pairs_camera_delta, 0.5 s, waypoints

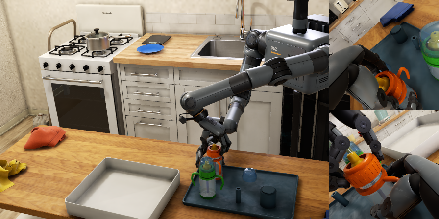R 198 220 1726, 38 71 -59, -92 22 -33, 52, tips 17 12 124, 27 80 125, 6 81 125, -15 76 121. L 198 160 1686, 8 91 40, -91 -10 40, 51, tips 17 -8 124, 26 -75 124, 6 -76 124, -14 -43 56. Base. Camera 1021, -7 -90 -43

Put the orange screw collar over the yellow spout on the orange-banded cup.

R: position x=-1 y=+0 z=+0 rotation rx=+0.3 ry=-0.1 rz=-0.1 grip=-14 thumb thumb_x=+2 thumb_y=+34 thumb_z=-7 index index_x=-1 index_y=-19 index_z=-3 middle middle_x=+0 middle_y=-11 middle_z=-2 ring ring_x=+0 ring_y=-4 ring_z=+0 | L: position x=-5 y=+2 z=+0 rotation rx=+3.5 ry=+44.1 rz=+21.2 grip=-15 thumb thumb_x=+2 thumb_y=-18 thumb_z=-1 index index_x=-1 index_y=+11 index_z=-2 middle middle_x=+0 middle_y=+7 middle_z=-1 ring ring_x=+0 ring_y=+1 ring_z=+0 | base forward=+0 left=+0 turn_left=+0.1
